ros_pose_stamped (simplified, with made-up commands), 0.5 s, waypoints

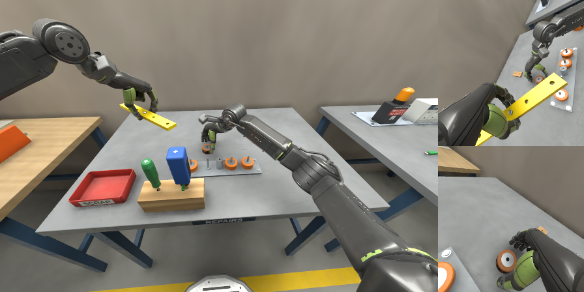R 612 12 36, -11 24 -97, 93 36 -2, 72, tips 15 3 125, 21 91 126, 4 90 126, -12 91 122, -27 91 108. L 548 203 234, 4 5 -100, -77 64 0, 26, tips 16 -26 124, 24 -67 125, 7 -67 125, -10 -43 56, -22 -42 51. Base. Head -4 41. Camera 108 -4 462, 76 -5 -65, -7 -100 0
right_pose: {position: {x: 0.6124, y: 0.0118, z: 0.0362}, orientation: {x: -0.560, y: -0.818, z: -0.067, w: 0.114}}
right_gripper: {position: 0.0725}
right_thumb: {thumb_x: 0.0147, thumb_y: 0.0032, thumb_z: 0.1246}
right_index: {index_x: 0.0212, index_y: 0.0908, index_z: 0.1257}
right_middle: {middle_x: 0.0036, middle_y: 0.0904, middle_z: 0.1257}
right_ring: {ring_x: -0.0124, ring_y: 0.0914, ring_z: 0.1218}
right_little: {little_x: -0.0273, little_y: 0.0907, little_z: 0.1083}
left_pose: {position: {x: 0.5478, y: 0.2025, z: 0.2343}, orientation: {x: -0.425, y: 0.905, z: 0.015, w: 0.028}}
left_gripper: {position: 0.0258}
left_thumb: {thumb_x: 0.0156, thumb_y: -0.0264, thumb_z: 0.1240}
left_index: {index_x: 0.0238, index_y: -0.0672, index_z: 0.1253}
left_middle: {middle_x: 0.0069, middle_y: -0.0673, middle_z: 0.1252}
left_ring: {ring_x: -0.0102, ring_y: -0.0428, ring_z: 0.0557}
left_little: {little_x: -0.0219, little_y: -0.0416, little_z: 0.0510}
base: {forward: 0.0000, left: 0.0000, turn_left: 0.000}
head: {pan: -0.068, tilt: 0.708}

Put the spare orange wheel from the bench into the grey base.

right_pose: {position: {x: 0.6021, y: -0.0357, z: 0.1004}, orientation: {x: -0.586, y: -0.798, z: -0.131, w: 0.047}}
right_gripper: {position: 0.0734}
right_thumb: {thumb_x: 0.0147, thumb_y: 0.0025, thumb_z: 0.1245}
right_index: {index_x: 0.0212, index_y: 0.0912, index_z: 0.1257}
right_middle: {middle_x: 0.0036, middle_y: 0.0909, middle_z: 0.1257}
right_ring: {ring_x: -0.0123, ring_y: 0.0919, ring_z: 0.1218}
right_little: {little_x: -0.0272, little_y: 0.0909, little_z: 0.1082}
left_pose: {position: {x: 0.5476, y: 0.2025, z: 0.2351}, orientation: {x: -0.425, y: 0.905, z: 0.015, w: 0.028}}
left_gripper: {position: 0.0111}
left_thumb: {thumb_x: 0.0185, thumb_y: -0.0591, thumb_z: 0.1109}
left_index: {index_x: 0.0212, index_y: -0.0486, index_z: 0.1192}
left_middle: {middle_x: 0.0052, middle_y: -0.0499, middle_z: 0.1180}
left_ring: {ring_x: -0.0104, ring_y: -0.0431, ring_z: 0.0553}
left_little: {little_x: -0.0214, little_y: -0.0411, little_z: 0.0514}
